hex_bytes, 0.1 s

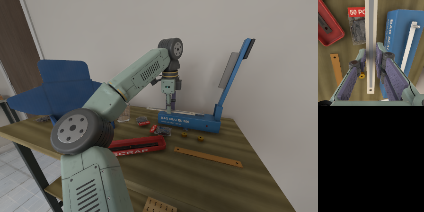R 50 184 464, 4 99 16, 30 -16 94, 18. Base. Camera 1386, 0 35 94, 100 0 0

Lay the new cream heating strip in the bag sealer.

80E8537F88197EF81BE62800800800
